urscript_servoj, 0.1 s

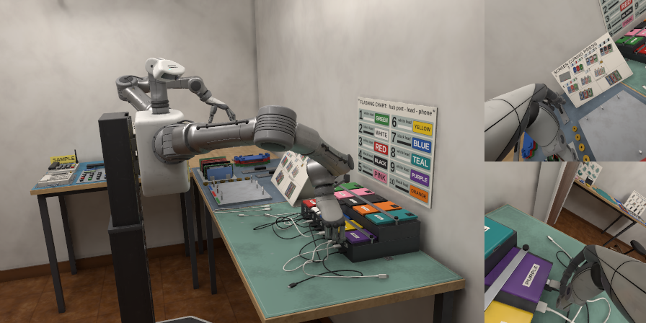R joints 85 76 -105 100 -103 79 -36, 541 -426 65, 10 17 -98, -16 -97 -18, 0, tips 18 39 122, 22 53 123, 7 48 68, -11 47 61. L joints 77 138 -72 128 -70 52 -169, 355 448 333, 0 0 -100, -100 0 0, 104, tips 9 10 133, 25 -112 135, 6 -113 135, -11 -113 131. Torso joints 709. Base. Camera -4 -1508 633, 22 95 -24, 97 -24 -5
servoj([1.4893, 1.3350, -1.8349, 1.7437, -1.7903, 1.3717, -0.6217]) # right
rq_move(255) # right
set_thumb([0.018, 0.039, 0.122]) # right
set_index([0.022, 0.053, 0.123]) # right
set_middle([0.007, 0.048, 0.068]) # right
set_ring([-0.011, 0.047, 0.061]) # right
servoj([1.3513, 2.4172, -1.2625, 2.2422, -1.2216, 0.9128, -2.9583]) # left
rq_move(0) # left
set_thumb([0.009, 0.010, 0.133]) # left
set_index([0.025, -0.112, 0.135]) # left
set_middle([0.006, -0.113, 0.135]) # left
set_ring([-0.011, -0.113, 0.131]) # left
set_torso([0.709])
set_base([0.000, 0.000, 0.0000])

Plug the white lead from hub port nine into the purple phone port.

servoj([1.4890, 1.3295, -1.8332, 1.7320, -1.7889, 1.3697, -0.6264]) # right
set_thumb([0.018, 0.047, 0.119]) # right
set_index([0.022, 0.046, 0.118]) # right
set_middle([0.007, 0.048, 0.069]) # right
servoj([1.3497, 2.4137, -1.2612, 2.2408, -1.2232, 0.9130, -2.9558]) # left
set_base([0.000, 0.000, 0.0006])
